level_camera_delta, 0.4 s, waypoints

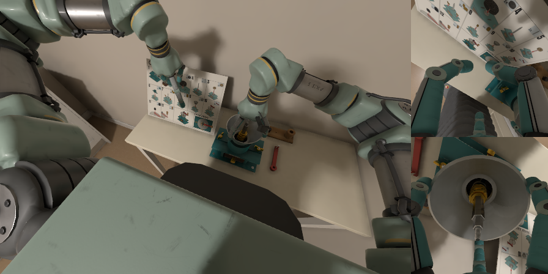R 152 435 313, 0 100 0, -91 0 41, 137, tips 0 -77 147, 66 37 148, -67 38 148. L -116 338 455, 6 95 31, 65 -28 70, 78, tips 0 19 146, 17 -10 147, -90 -52 134. Base. Camera 637, 0 85 53, 100 0 0

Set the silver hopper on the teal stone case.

R500504500500500500485t500511502i488493503m514489504 L500500500500500500501t500500500i500500500m500500500 B500500500
